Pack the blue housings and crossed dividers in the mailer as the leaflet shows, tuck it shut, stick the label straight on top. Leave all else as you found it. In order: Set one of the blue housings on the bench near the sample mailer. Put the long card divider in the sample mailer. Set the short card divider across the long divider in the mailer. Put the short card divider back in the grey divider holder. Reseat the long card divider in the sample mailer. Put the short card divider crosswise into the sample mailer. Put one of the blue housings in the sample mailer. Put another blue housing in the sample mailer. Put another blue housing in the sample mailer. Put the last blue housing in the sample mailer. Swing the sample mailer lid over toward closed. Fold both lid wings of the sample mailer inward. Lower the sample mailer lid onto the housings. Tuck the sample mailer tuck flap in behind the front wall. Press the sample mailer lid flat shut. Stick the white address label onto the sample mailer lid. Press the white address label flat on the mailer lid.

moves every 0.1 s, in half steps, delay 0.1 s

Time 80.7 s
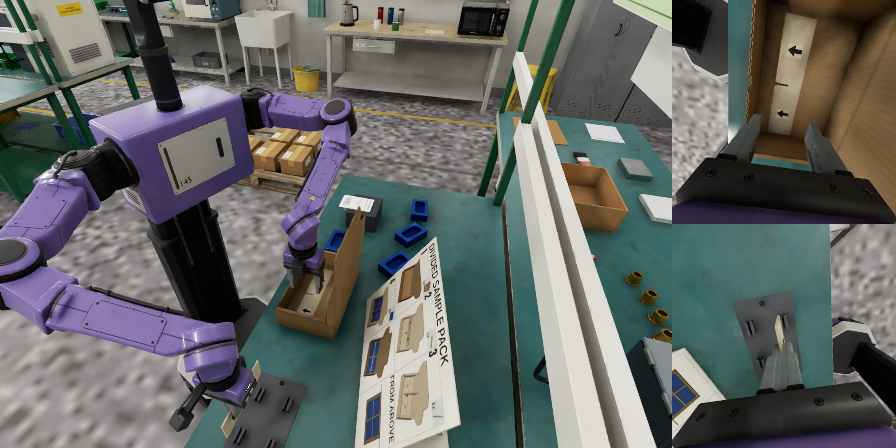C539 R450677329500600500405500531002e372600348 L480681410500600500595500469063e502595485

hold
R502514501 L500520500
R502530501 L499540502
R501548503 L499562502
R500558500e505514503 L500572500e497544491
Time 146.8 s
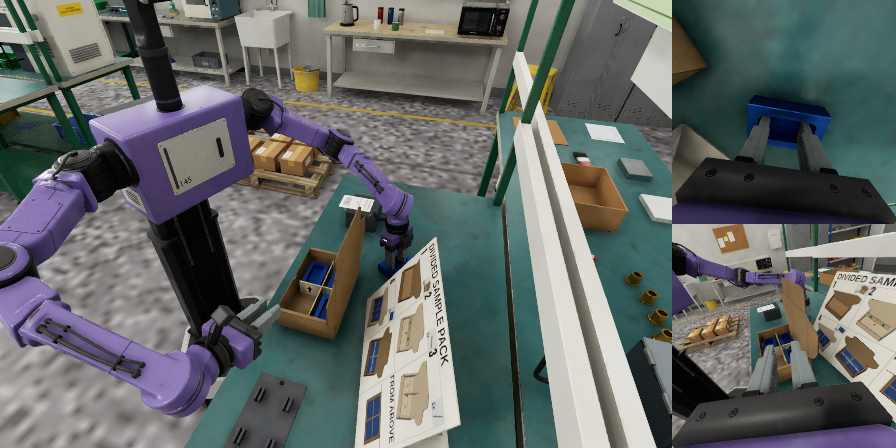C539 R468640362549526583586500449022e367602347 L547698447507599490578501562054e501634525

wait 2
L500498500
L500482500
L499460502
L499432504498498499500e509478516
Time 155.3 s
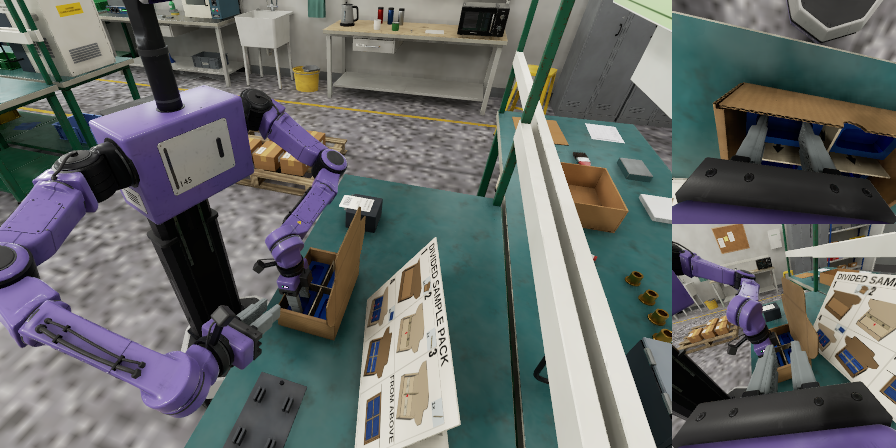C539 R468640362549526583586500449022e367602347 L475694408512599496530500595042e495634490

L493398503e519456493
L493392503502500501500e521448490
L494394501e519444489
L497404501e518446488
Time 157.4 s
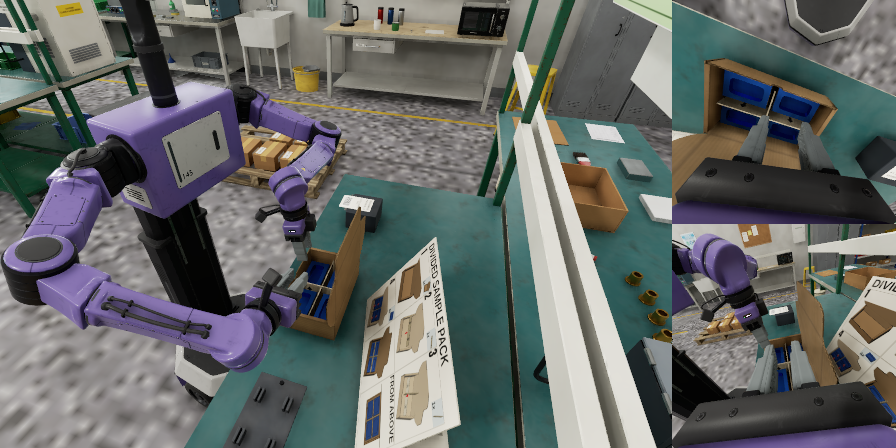C539 R479640383535526590593499464022e382602350 L478667429512599498514500599042e491621510

hold
hold
hold
hold
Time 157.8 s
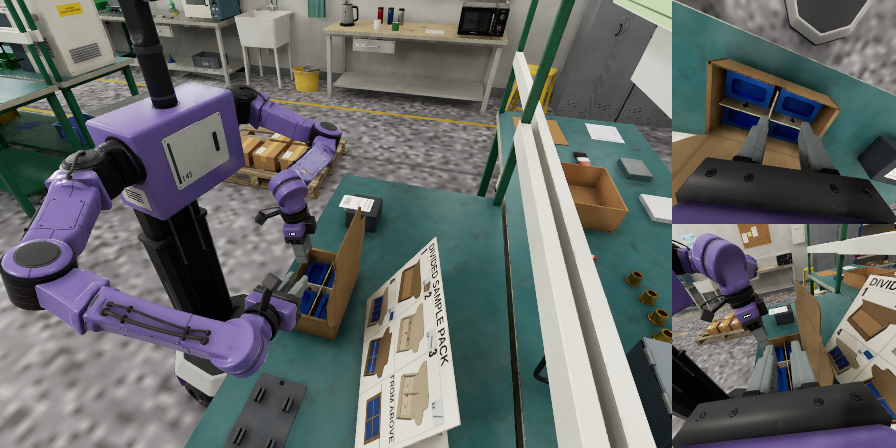C539 R480640382535526590593500464022e382602350 L478668428512599498514500599042e491621510

R498500499
hold
hold
hold
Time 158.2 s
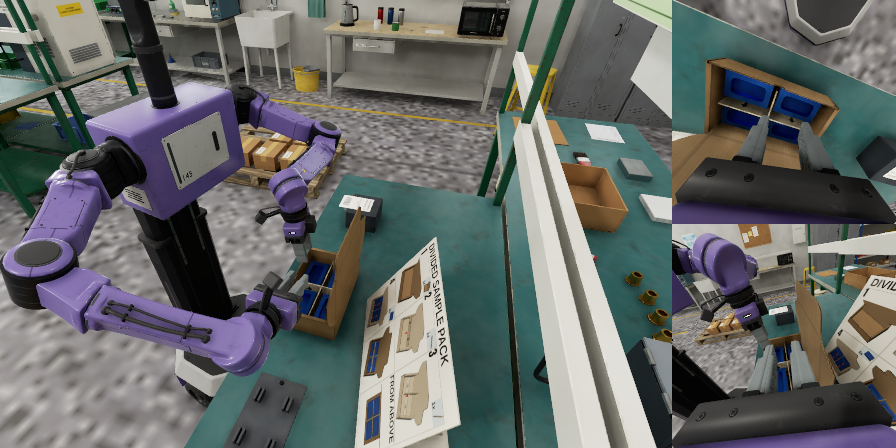C539 R480640382534526590593500464022e383602350 L478668428512599499514500599042e491621510

hold
hold
hold
R519494493500498500518 L513492513497510498460
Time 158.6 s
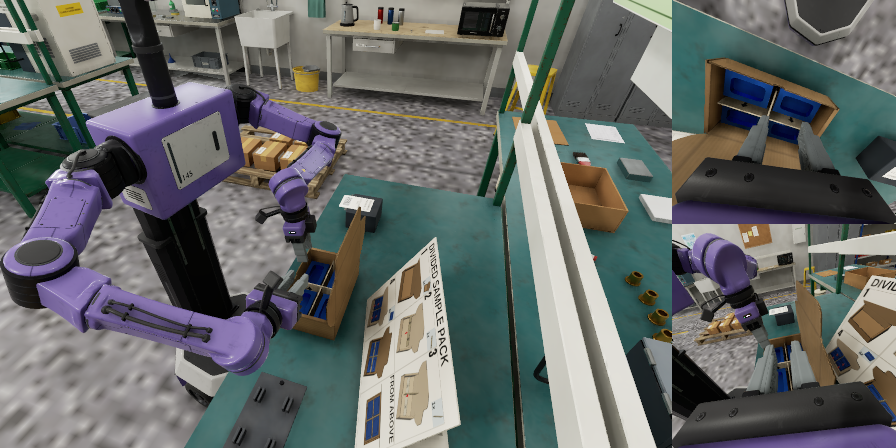C539 R480640382534526590593500465022e383602350 L478668428512599499514500599042e491621510

R542486487500496500500 L527482532493524496460
R570476477500494500500 L552466559486542493475e515512596
R587472474499492502500 L571454581481560490500e511520632
R583474476 L588442599474574488500e501524661
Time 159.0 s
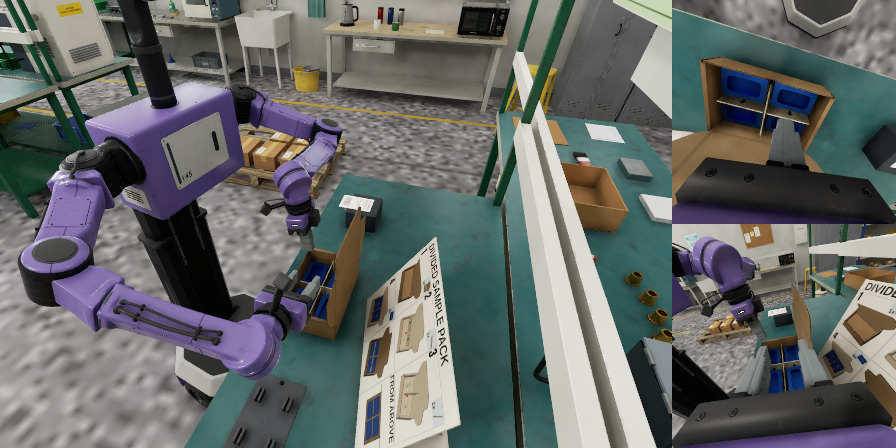C539 R487638379532526591594500467040e393602354 L484664434514599491530505595000e492622521

R564480483500494500500 L596436609474584485500e488518677
R538488489 L600434610471588483500
R518492495 L602434604472592481500e469478674
L603440590470594480500e465458654
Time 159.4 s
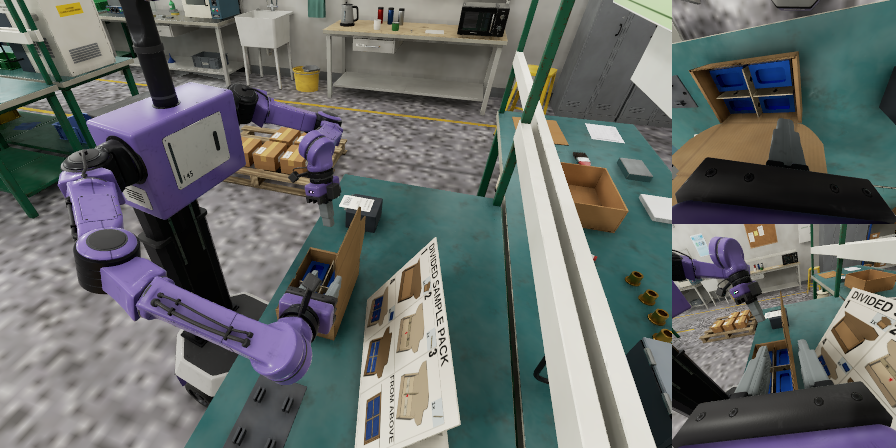C539 R496635376529526592595500470040e404604360 L498654450512595470569514571000e490624547

L604446574470596480500e469444623
L600456552467596481500e475450584
L596466533467596481500e485466548
L585480509467596481500e499480512
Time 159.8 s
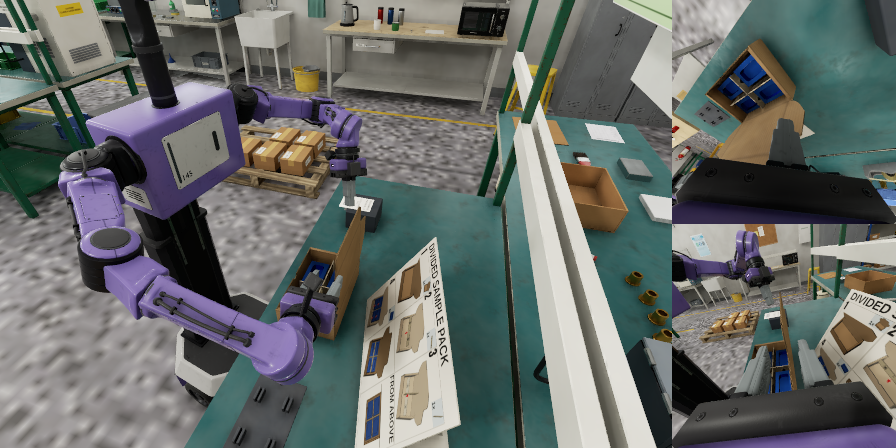C539 R496635376529526592595500470040e405604360 L513647460501588452595514528000e486617563

L577492493467596481500
L563502482469590482500
L553506478472582484500
L538508479477564487500
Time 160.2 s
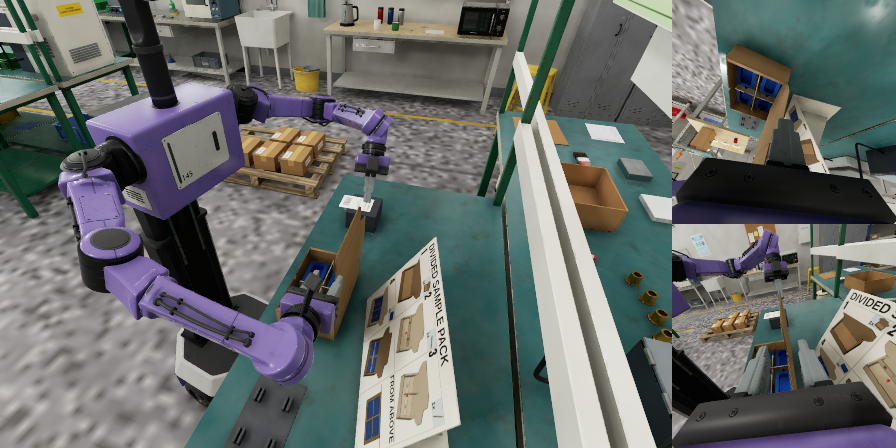C539 R496635376530526592595500469040e405604360 L524647458483580443598506479000e488617559

L525506483484546492500
L514504490490526493500
hold
hold
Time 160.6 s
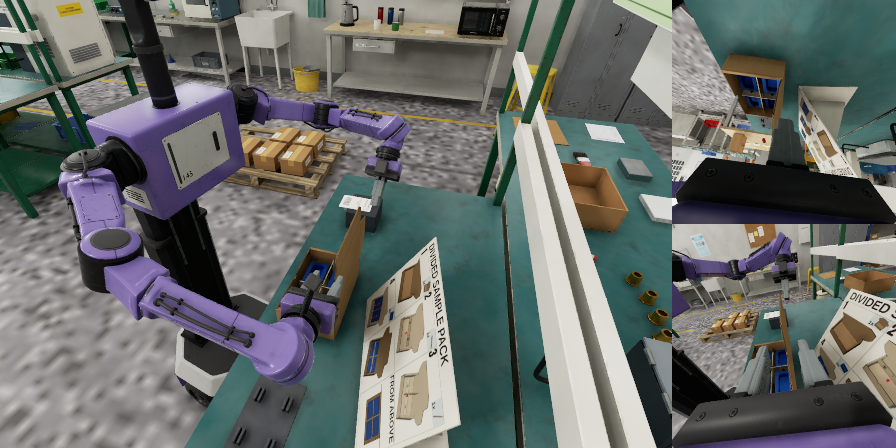C539 R496635376530526592595500469040e405604360 L527647456474577441592500460000e490619553

hold
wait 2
R504506515
R508512532500502500490
R513518549
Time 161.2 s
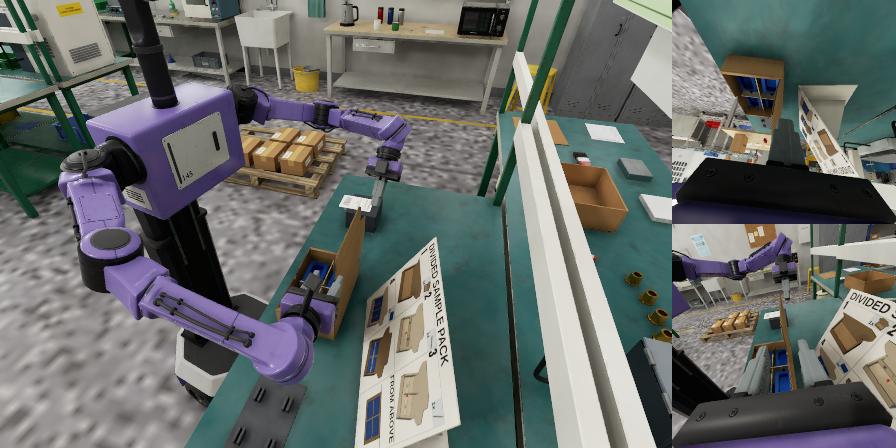C539 R496635377530526592595500469037e405604360 L527648456474577441591500459000e490619553

R516518559
R518514563
R518508563
R518504553 L497510493
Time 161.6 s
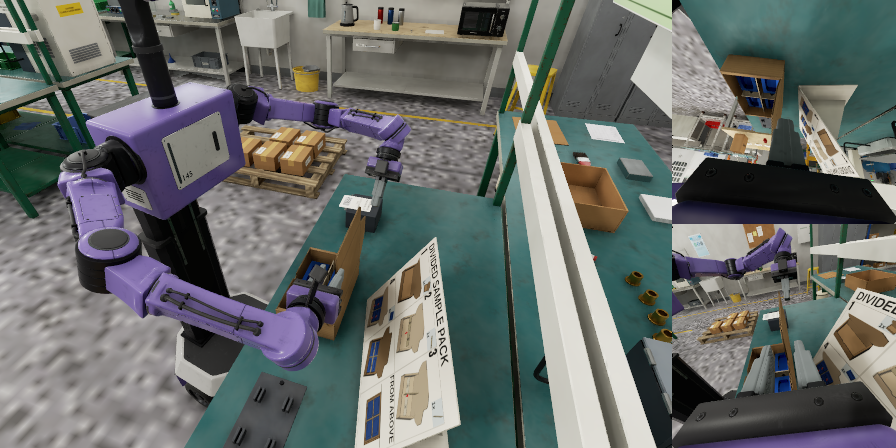C539 R499638386530526592595500469030e404604359 L527648456474577441591500460000e490619553

R514500540499500502488 L494522484
R508500524 L488538471500502500500
R504500512497500501475 L487548462e500526474
R501500506500500500500 L485552461
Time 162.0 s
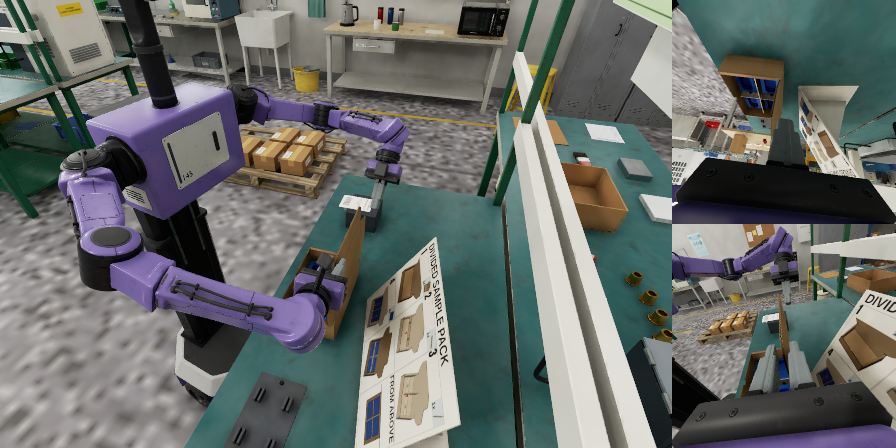C539 R501638392530526592595500469004e405603360 L526651454474577441591500459000e490620551

R499500502499500497500 L485548464
R495500504496500485500 L484532477
R489502505490500467500 L481520492500498500500
R483504508482500445500e445508471 L478510504500490500500
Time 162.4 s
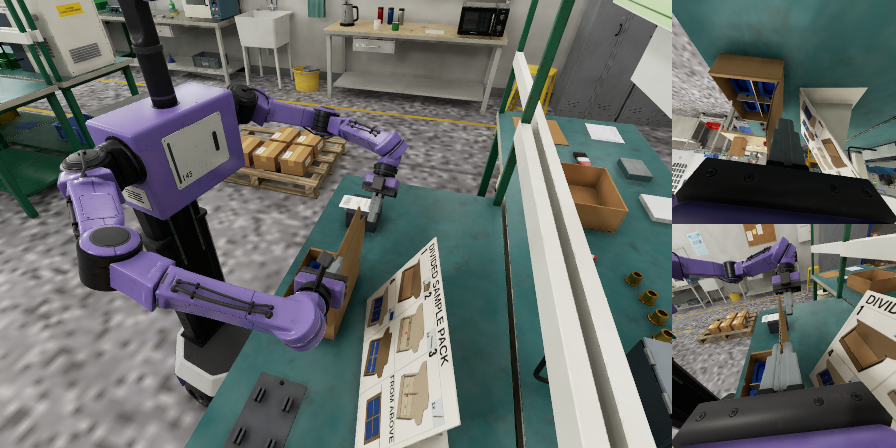C539 R500638392531526591595497469002e403603359 L524658448473577442591500459000e490624549

R476508511475500421500e425518465 L476508511500482500500
R471514512468500400500e419530463 L473506511500474500500
R468520512464500385500e411546467 L473506511500470500500
R471526512459500374500 L472506506500468500500
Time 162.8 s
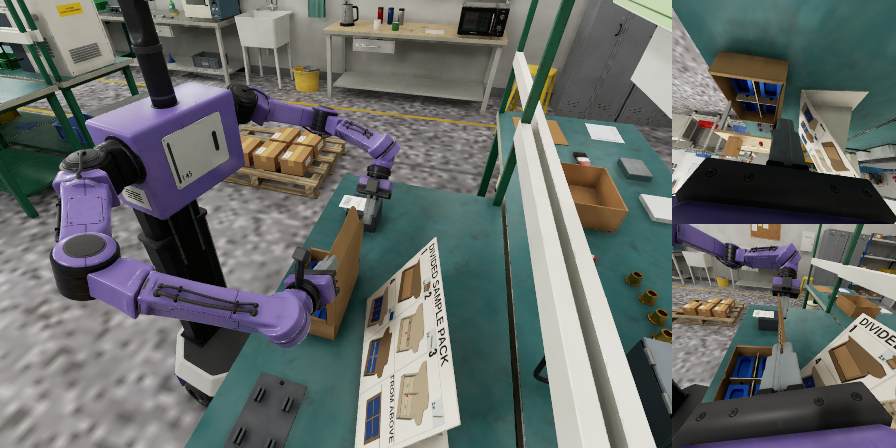C539 R497639393541524588586458472002e392605353 L520659450479577439594500467000e488624555

R475534509458500369500 L470506502499468502500
R483538508455500365500 L470504495499468502500
R488542504455500365500 L469504492499468502500e488500526
R496544502456500368500 L473502487500468500500e491502518
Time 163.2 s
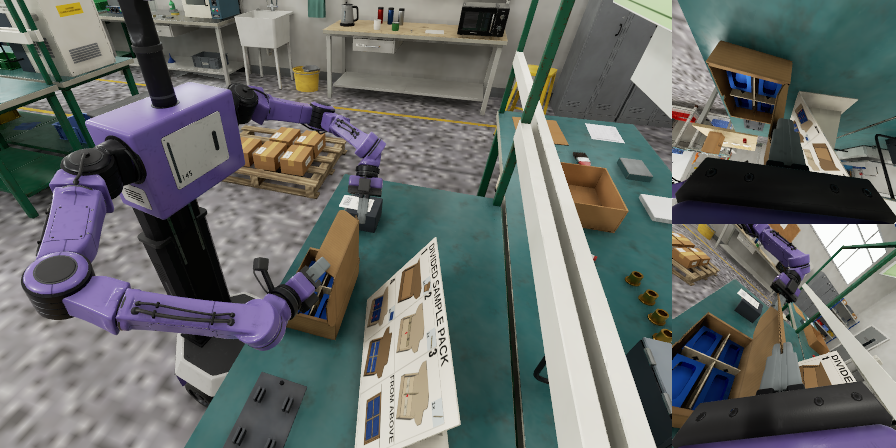C539 R492643395553511584539409487002e383616352 L517659450490577436599500484000e485622561

R502544501456500370500 L474502485500468500500
R507540500458500379500 L476502482500468500500
R511536498461502388500 L479500481499470502500
R513530499467502406500 L482500481501472503500
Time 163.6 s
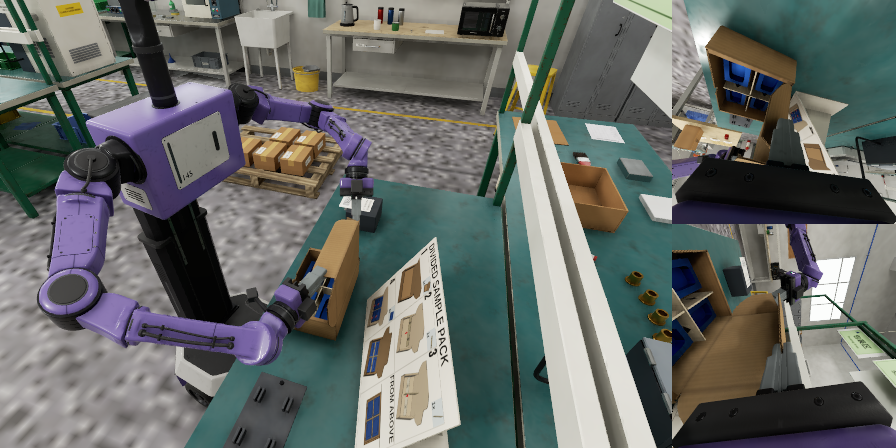C539 R492650394553493584474404508002e384628356 L513659448501577436600499501000e484623563

R513522499475502426530 L486500481502474501500
R509508501487502462500e518526519 L489498483500480500500
R503498502498502496500 L492498487
R494488501507502526500 L495498489499492502500
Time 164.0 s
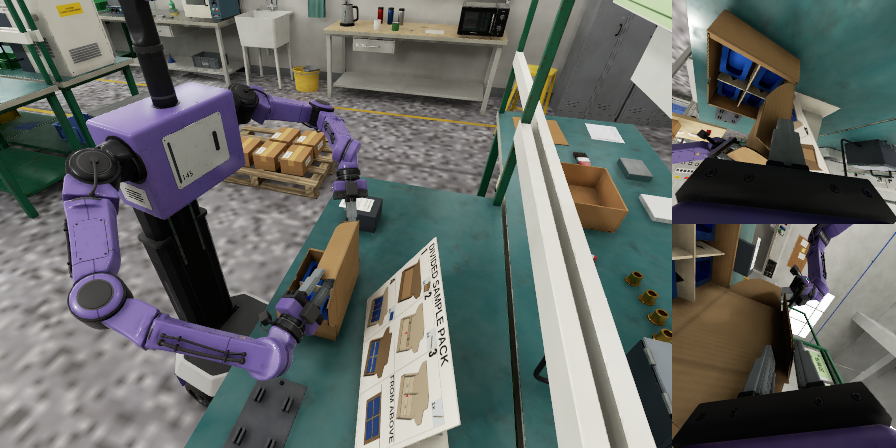C539 R494652394549484586442421518032e388633360 L511660446510577437599499514000e485622562

R492482502513502542500 L497498491499494502500
R488478499514502548500 L496498492499494502500
R486478496515500546500 L496498492500494500500
R481480478513500535500 L498498492500494500500
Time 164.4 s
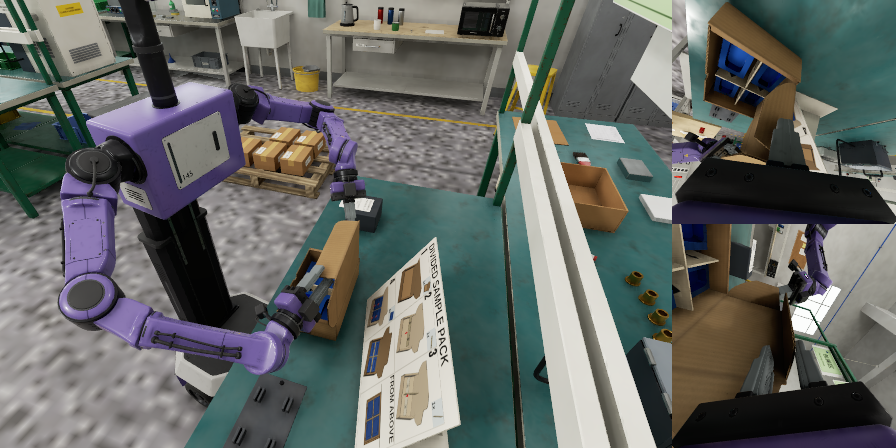C539 R493650395552489585459410514032e384629357 L511660445511577437598500518000e485623561

R475484455506498521500 L497498491500494500500
R469486427491492503500 L498498489500492500500
R468486411476484486500 L498498489498492499500
R476486410453470469500 L498498489
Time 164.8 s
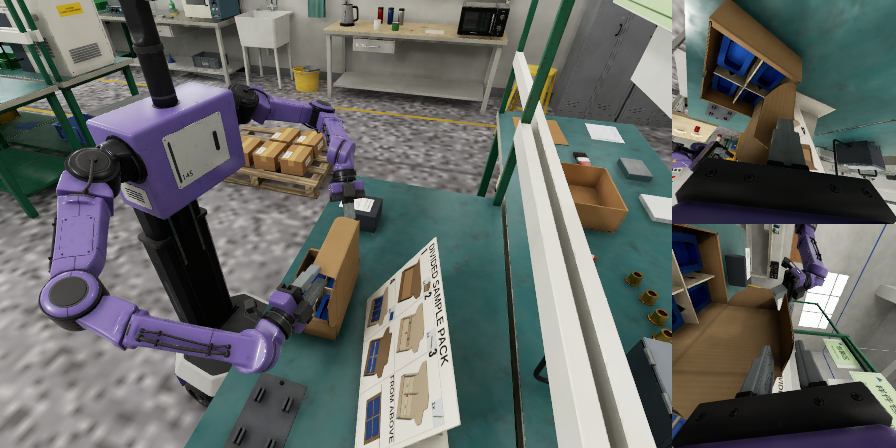C539 R489647388552494585469406512032e382624354 L511659445514577438598500522000e486623560

R487488419435458457500 L497500491
R497488428422450448500
R504490433414446445468
R509496436412444444500
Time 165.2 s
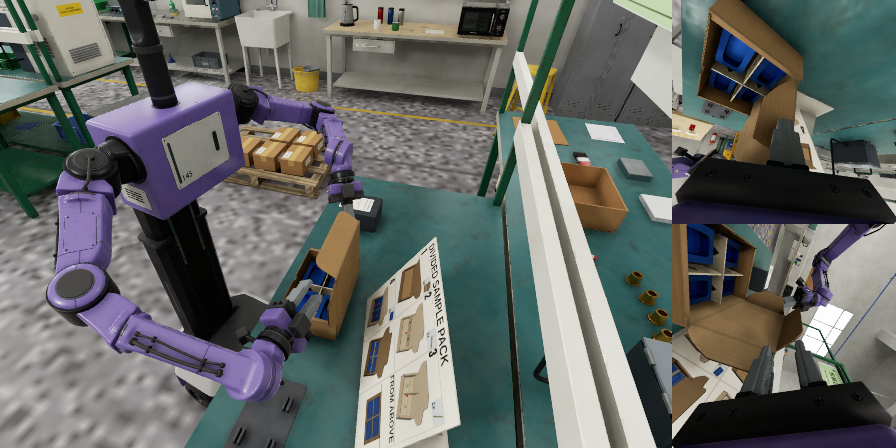C539 R487645376535513593446422531032e394619357 L510659444516577438597499524000e486623560

R517502442411442443500
R536514457411442443500
R553526475412444444500
R564534490416446446500
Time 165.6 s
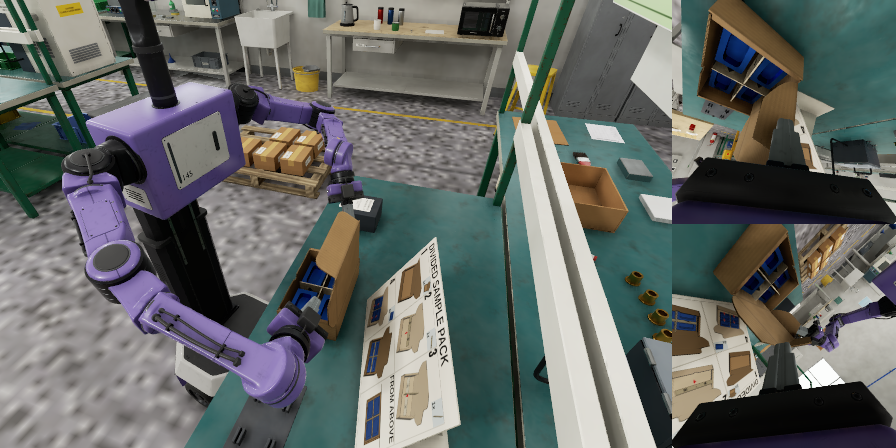C539 R490646368518546587417459539000e411610365 L510659444516577438597499524000e486623560

R567540501421450450500
R552546515437460461500e517490514
R532552531456472473500e479506481
R515548539
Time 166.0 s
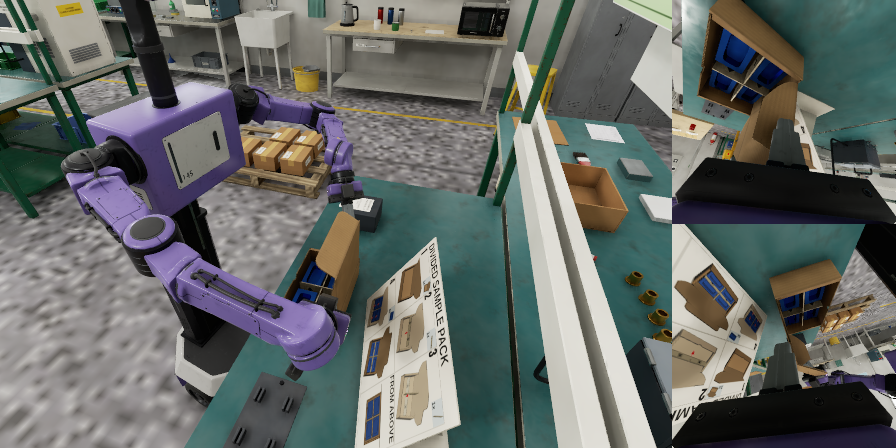C539 R499652368513573568404493525000e417607370 L510659444515576437597500523000e486623560

R501538534
R486526524496506495500
R473518516499516497500
R462512513500528500500 L498500499
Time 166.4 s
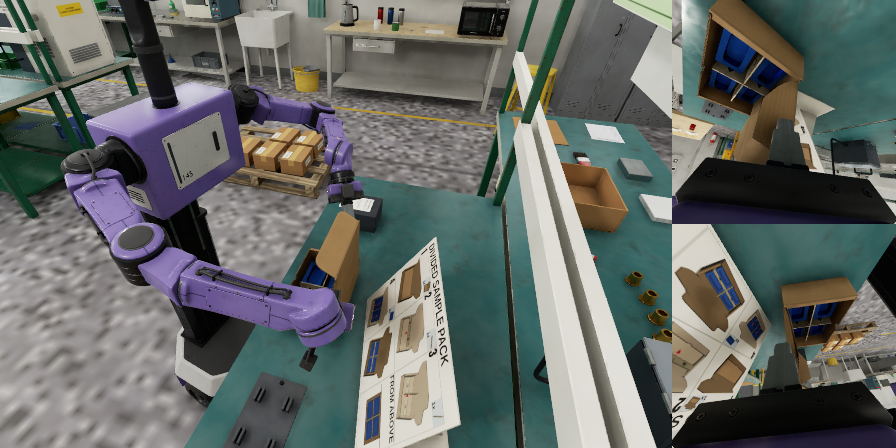C539 R499658373514577562403500523000e410609364 L510659444515576437597500523000e486623560

R456508516500536500500 L494500498
R456508523500542500500 L493502500
R457508532500544500500 L493502500500498500500
R465506539501546498500 L492502502
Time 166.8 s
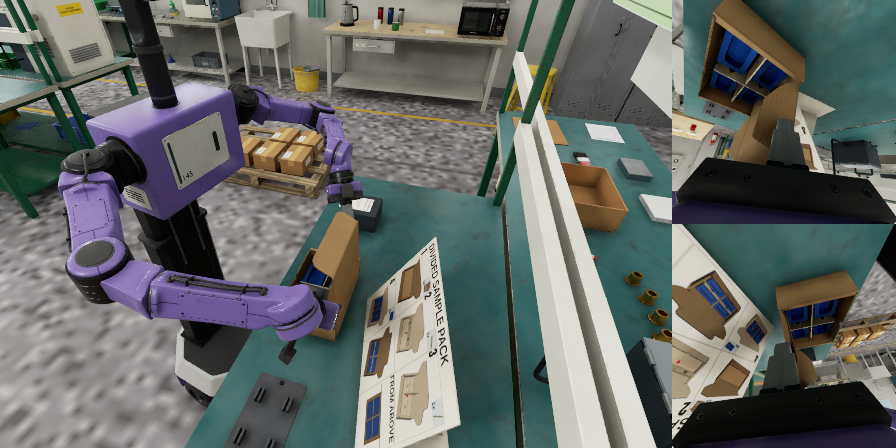C539 R493659375526577558408500540000e394608355 L509660444515577438597500523000e485623560

R471504543501546498500 L491502503
R477504545503546499500 L488502504
R482504548502544501500e445494485 L488504504
R483506547502542501500 L482506505e494508506
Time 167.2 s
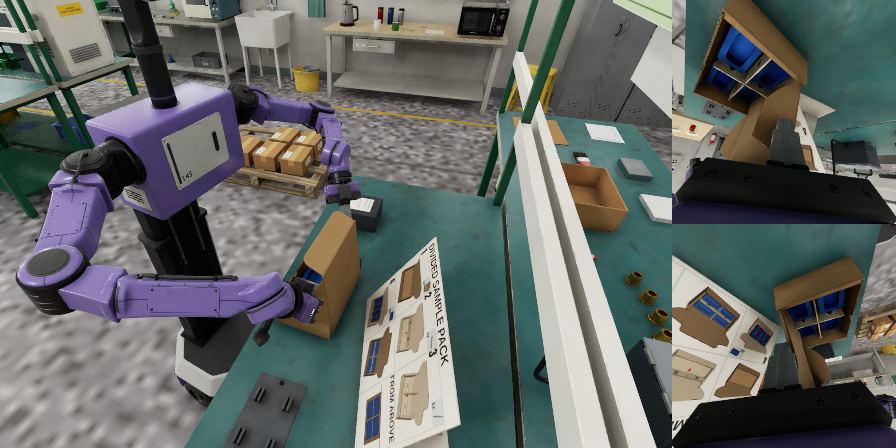C539 R489660380540577550421501562000e383606351 L508660444516577438597500524000e485623561

R480510544502538501500 L478510507
R476514537503528499500 L473514508
R468518529503518499500 L467518510
R465524527 L462524511
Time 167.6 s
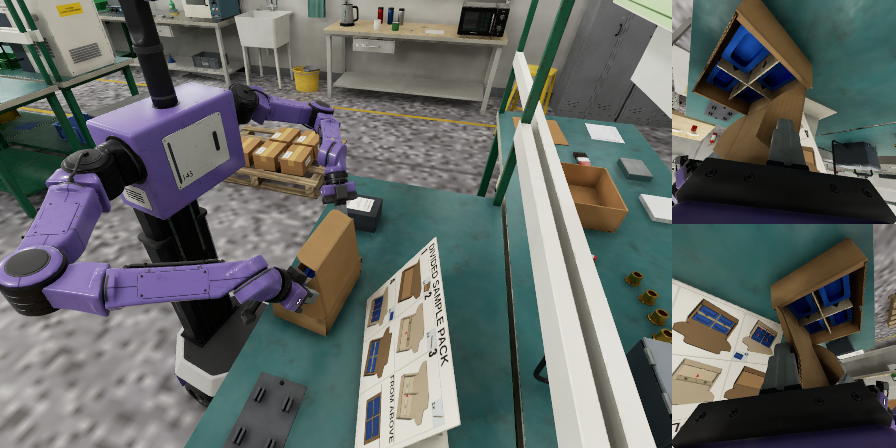C539 R486662386548577542434501575000e377606349 L505662445516577438597500524000e484624563

R462530525 L461528512
R461534522 L462532513
R462538518 L465534513
R466540516 L466534511
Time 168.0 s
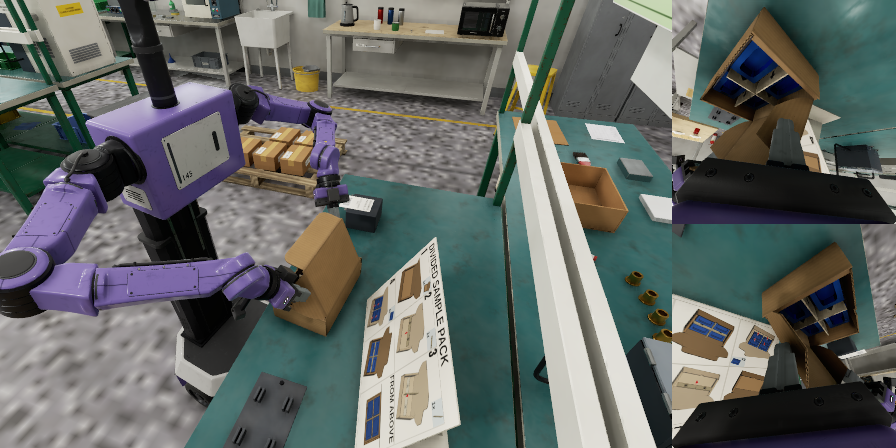C539 R480665389550576541437501577000e372606349 L499666447516577438597500524000e482625565

R466544511 L469534511
R466552511 L472536510
R466560511 L476536508e487516508
R471564512 L481536507e487516508
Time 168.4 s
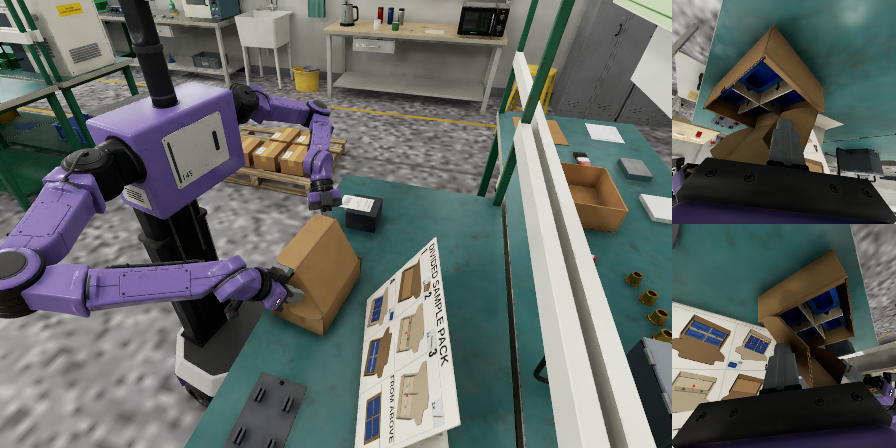C539 R476667390552575541437501578000e368607349 L494671449516576437597500524000e481626567

R475564509 L486534507502502501500e488514507
R477562509497494508500 L489530505
R483556508 L492524504500504500500
R487546508 L496516502
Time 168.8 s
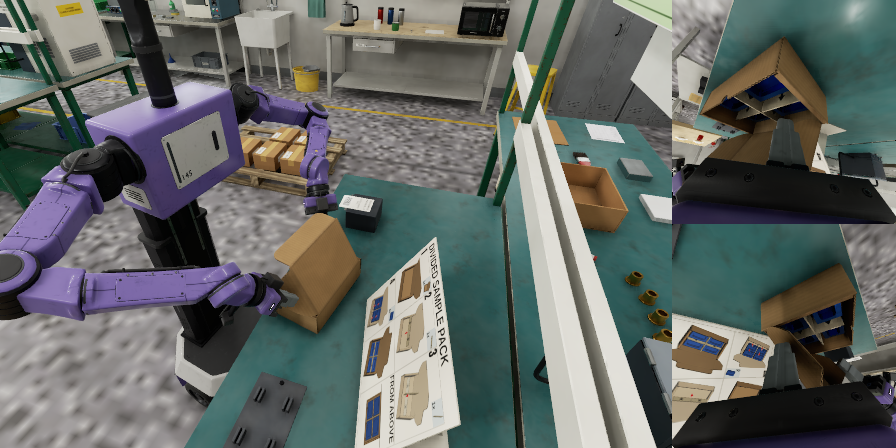C539 R473672390552575541437501577000e367608349 L492676450515577438597500523000e479628568

L499510502
hold
hold
hold
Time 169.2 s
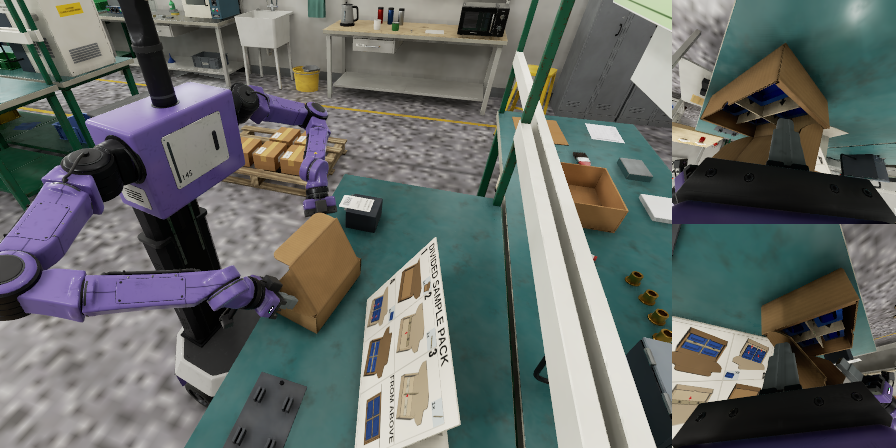C539 R473673390552575541436502577000e366608349 L491677450515576437597500522000e479628568

hold
hold
hold
R492528509 L491500511497492498500
R493526507 L480498520493486496500
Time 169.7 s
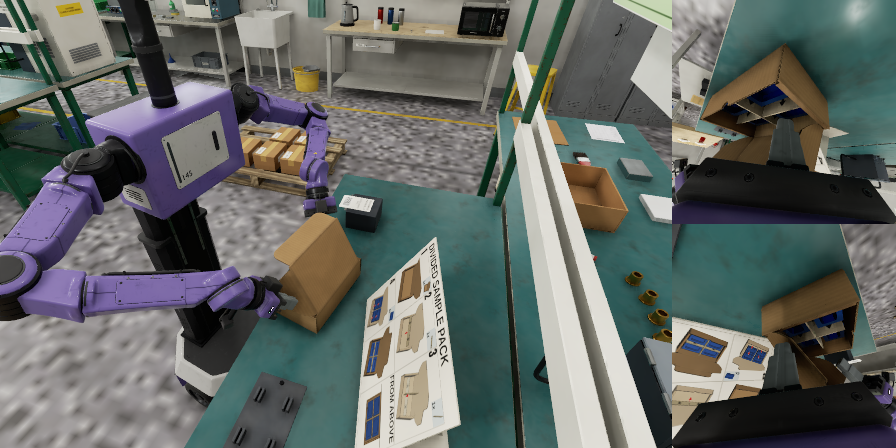C539 R473674390552575541437502577000e366608349 L491677451515576437597500523000e478628569

R493524507 L477498521493486496500e492482523
Le506468513
Le519458501
Le525450495
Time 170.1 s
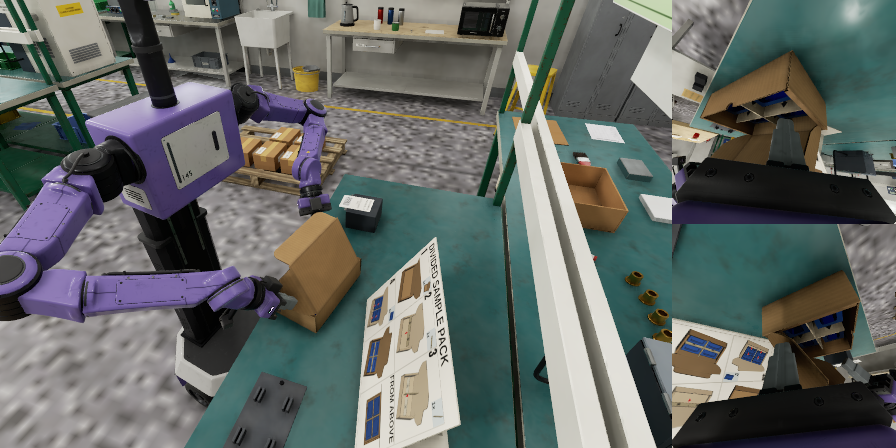C539 R472674391551575541436501577000e367608349 L488677453521574436596498529000e478624571

Le527448489
Le527446489
Le525446488
Le523446487
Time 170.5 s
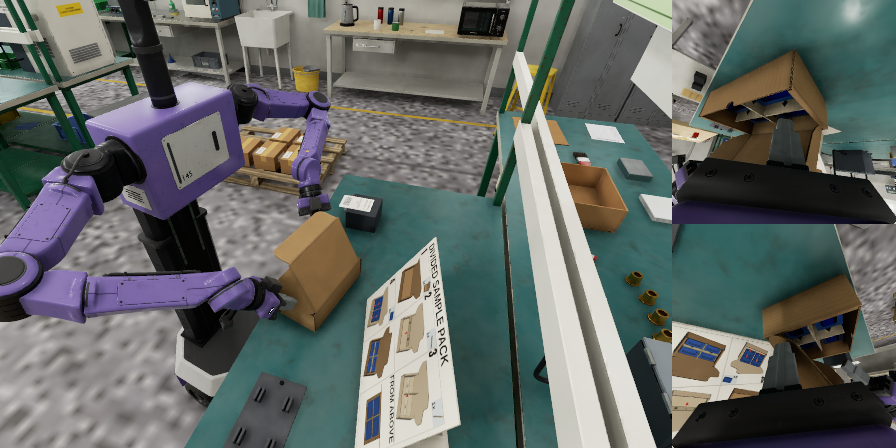C539 R472675391550576542436501577000e367608349 L488677453521574436596498529000e482617570

Le523446484
Le521448483
Le522444478
Le520444477
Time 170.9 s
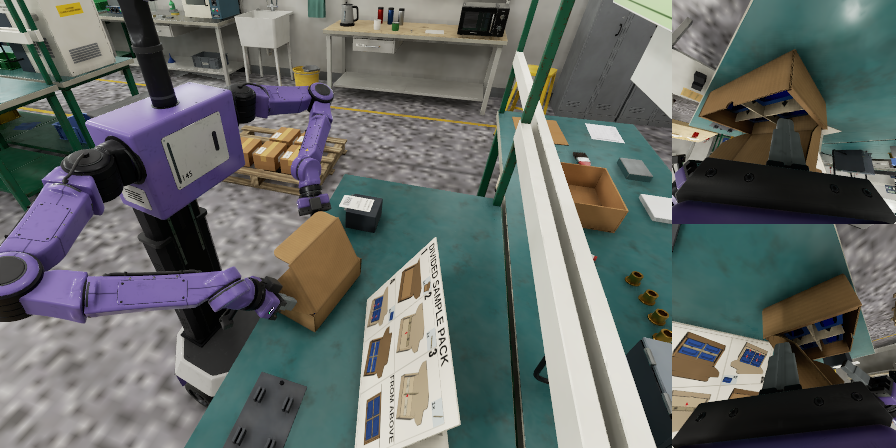C539 R472675391550576542436501577000e367608349 L488677453521574436596498529000e485609567

L501500503497494498535e515454481
L497498508490480493500
L494492508483464489500
L499486504477454485500
